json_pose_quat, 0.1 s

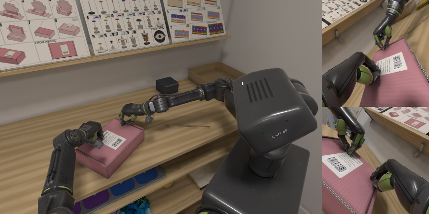R 623 -119 837, 39 18 -90, 82 38 43, 0, tips 11 44 121, 24 50 125, 4 51 126, -10 42 60, -22 40 55. L 628 23 838, 16 -34 -93, -41 83 -38, 0, tips 16 -45 119, 23 -48 124, 6 -44 122, -10 -43 56, -22 -42 51. Base. Camera 27 387 1466, 49 -66 -57, -79 -61 2
{"right": {"position": [0.623, -0.119, 0.837], "rotation": [0.119, 0.524, 0.822, 0.188], "gripper": 0.000, "thumb": [0.011, 0.044, 0.121], "index": [0.024, 0.050, 0.125], "middle": [0.004, 0.051, 0.126], "ring": [-0.010, 0.042, 0.060], "little": [-0.022, 0.040, 0.055]}, "left": {"position": [0.628, 0.023, 0.838], "rotation": [0.042, -0.220, 0.956, -0.188], "gripper": 0.000, "thumb": [0.016, -0.045, 0.119], "index": [0.023, -0.048, 0.124], "middle": [0.006, -0.044, 0.122], "ring": [-0.010, -0.043, 0.056], "little": [-0.022, -0.042, 0.051]}, "base": [0.000, 0.000, 0.000]}

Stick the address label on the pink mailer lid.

{"right": {"position": [0.623, -0.119, 0.833], "rotation": [0.116, 0.526, 0.822, 0.186], "thumb": [0.010, 0.044, 0.121], "index": [0.023, 0.050, 0.125], "middle": [0.004, 0.048, 0.125], "little": [-0.021, 0.040, 0.054]}, "left": {"position": [0.628, 0.022, 0.838], "rotation": [0.042, -0.222, 0.956, -0.187], "thumb": [0.018, -0.062, 0.110], "index": [0.020, -0.036, 0.118], "middle": [0.004, -0.036, 0.116], "ring": [-0.010, -0.044, 0.054], "little": [-0.022, -0.043, 0.049]}}
